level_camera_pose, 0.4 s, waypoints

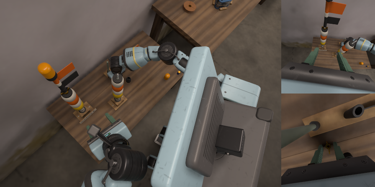R -25 1082 462, 1 100 0, 74 -1 67, 34. L -63 571 80, -42 71 56, 80 0 60, 60. Base. Camera 1698, 12 94 31, 99 -13 0
R494771366501600500574499567034 L484643270458571556580500560060 B500500500

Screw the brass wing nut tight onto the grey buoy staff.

R494771366501600500574499567008
